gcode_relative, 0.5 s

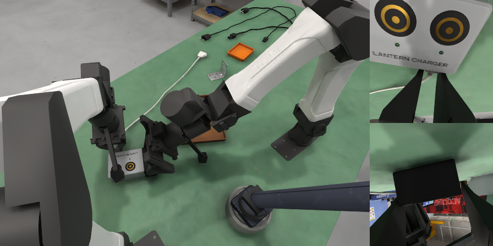R 240 128 36, 33 76 -56, -92 40 0, 75. L 323 184 29, 29 -12 -95, 40 91 1, 19. Camera -16 213 539, 48 -37 -80, -58 -81 3

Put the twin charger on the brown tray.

T1 G91 G1 X-2.1 Y-5.7 Z-7.9 A0.0 B-0.7 C1.6 S75.0
T2 G91 G1 X0.4 Y-0.2 Z-2.5 A0.2 B1.4 C0.0 S8.8
